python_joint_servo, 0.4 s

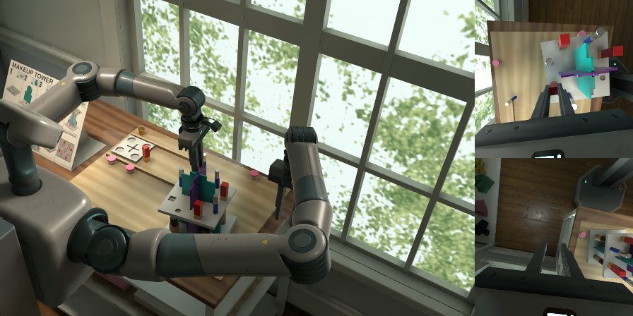R joints 128 70 -117 105 -73 101 33, 492 -481 278, -10 -1 -100, 0 100 -1, 36. L joints 100 3 -91 84 99 -85 0, 586 -125 219, 2 -9 -100, -99 -15 0, 19. Torso joints 645. Base. Camera -517 -853 1372, 68 36 -64, 50 -86 5
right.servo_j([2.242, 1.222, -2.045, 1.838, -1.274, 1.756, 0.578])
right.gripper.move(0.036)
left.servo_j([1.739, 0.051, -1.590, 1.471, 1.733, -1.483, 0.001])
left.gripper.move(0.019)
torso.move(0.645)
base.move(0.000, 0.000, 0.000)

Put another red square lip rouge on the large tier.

left.servo_j([1.739, 0.051, -1.591, 1.472, 1.733, -1.484, 0.002])
left.gripper.move(0.039)
